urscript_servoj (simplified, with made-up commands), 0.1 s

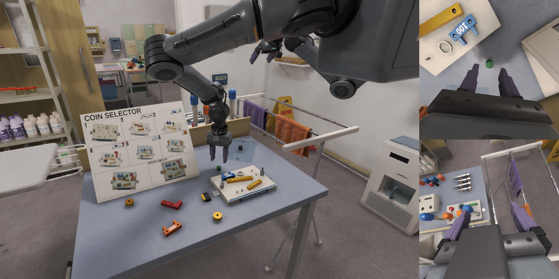R joints 35 5 -32 109 0 -99 32, 608 -71 419, 70 0 -72, 0 -100 0, 94. L joints 62 54 -103 105 -58 -25 92, 355 286 62, 0 0 -100, 70 72 1, 45. Torso joints 677. Base. Camera -359 627 547, 83 -35 -45, -39 -92 -2
right: servoj([0.6188, 0.0940, -0.5502, 1.8984, 0.0051, -1.7206, 0.5533])
right: rq_move(0)
left: servoj([1.0892, 0.9476, -1.8029, 1.8380, -1.0190, -0.4291, 1.6036])
left: rq_move(132)
set_torso([0.677])
set_base([0.000, 0.000, 0.0000])

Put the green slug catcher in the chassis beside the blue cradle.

left: servoj([1.0812, 0.9436, -1.8039, 1.8284, -1.0085, -0.4321, 1.5979])
set_base([0.000, 0.000, 0.0001])
